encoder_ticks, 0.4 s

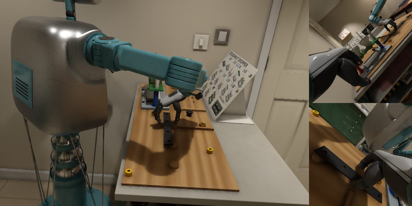R joints 100 86 -111 114 118 -86 -109, 273 -374 50, -3 -3 -100, -67 74 0, 52, tips 15 13 124, 21 80 125, 4 80 126. L joints 19 22 -4 139 64 -84 -17, 388 103 142, 20 -37 -91, -44 79 -42, 54, tips 15 -12 125, 21 -81 126, 4 -82 125. Torso joints 299. Base. Camera -442 -932 532, 68 61 -41, 69 -72 7
3188,3029,784,3347,3387,1070,811,52,15,13,124,21,80,125,4,80,126,2260,2298,1997,3629,2773,1089,1856,54,15,-12,125,21,-81,126,4,-82,125,299,0,0,2048

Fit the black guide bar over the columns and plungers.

3166,3018,775,3335,3378,1097,796,52,15,14,124,21,80,125,4,80,125,2260,2298,1997,3630,2773,1089,1856,54,16,-12,125,21,-81,126,4,-82,125,299,0,0,2048
